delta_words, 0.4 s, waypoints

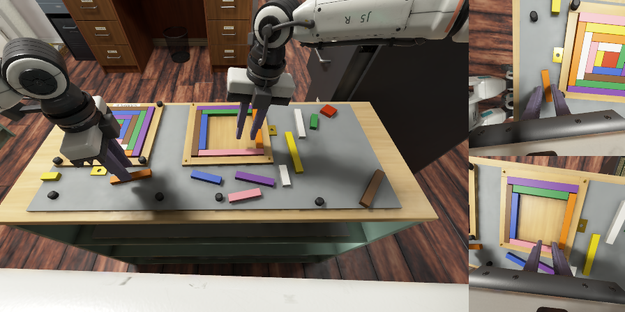R 30 390 345, -14 99 0, 99 14 5, 26. L -261 410 248, 0 100 0, -24 0 97, 26. Base. Head 2 55. Camera 462, 0 82 58, 100 0 0

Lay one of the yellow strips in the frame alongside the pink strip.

R right 115 down 9 near 14 ccw 1 tipright 7 L tipaway 0
